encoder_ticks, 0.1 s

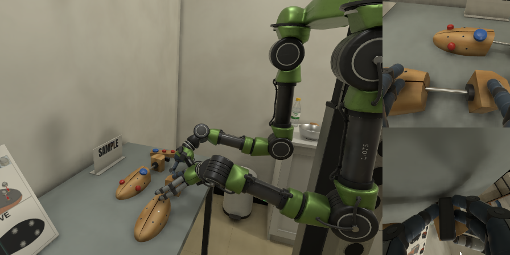R joints 14 -11 110 39 -63 -155, 467 -135 25, 10 81 -58, -91 31 28, 14, tips 0 -16 145, 12 16 146, -12 15 146. L joints -21 -14 117 46 -58 62, 505 -5 78, 78 -25 -57, -31 -95 -1, 117, tips 0 67 146, 12 -67 147, -12 -66 147. Torso joints 576. Base. Camera 457 737 543, -3 -95 -32, -100 1 5
2203,1917,3295,2493,1331,290,14,0,-16,145,12,16,146,-12,15,146,1812,1894,3379,2573,1391,2752,117,0,67,146,12,-67,147,-12,-66,147,576,0,0,2048

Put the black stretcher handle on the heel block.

2191,1920,3290,2487,1339,300,0,0,0,138,12,4,142,-12,4,142,1812,1894,3359,2580,1405,2736,116,0,68,146,12,-67,147,-12,-66,147,576,0,0,2048
